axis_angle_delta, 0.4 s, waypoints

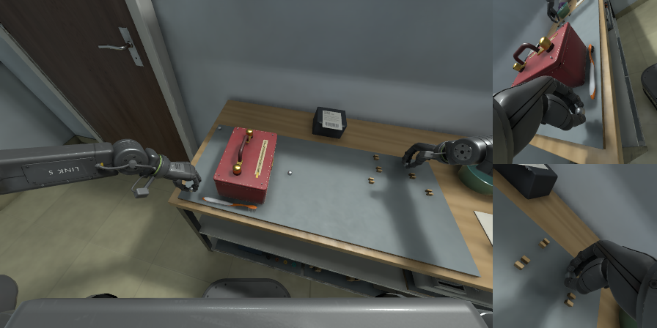R 511 -567 818, 0 0 -100, 97 -24 0, 9, tips 13 27 105, 20 48 105, 5 49 105, -8 34 48, -18 34 44. L 414 175 816, 1 1 -100, -31 95 0, 8, tips 13 -27 105, 21 -49 106, 5 -47 105, -8 -34 49, -18 -34 44. Base. Head 0 52. Camera 128 -1 1307, 61 0 -79, 0 -100 0

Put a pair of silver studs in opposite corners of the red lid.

right position: 1.7 9.2 6.4; rotation: -0.01 0.00 1.00 9.9; gripper: 0.0; thumb: 0.1 0.9 -0.2; index: -0.1 -0.5 -0.2; middle: 0.0 -0.4 -0.1; ring: 0.0 0.1 -0.1; little: 0.1 -0.1 0.0
left position: 0.3 -3.2 8.8; rotation: 0.01 0.00 -1.00 8.6; gripper: 0.0; thumb: 0.1 -0.7 -0.2; index: -0.1 0.5 -0.2; middle: 0.1 0.3 -0.2; ring: 0.0 -0.2 0.0; little: 0.0 0.0 0.0
base: 0.0 0.0 0.0
head: 0.6 0.0
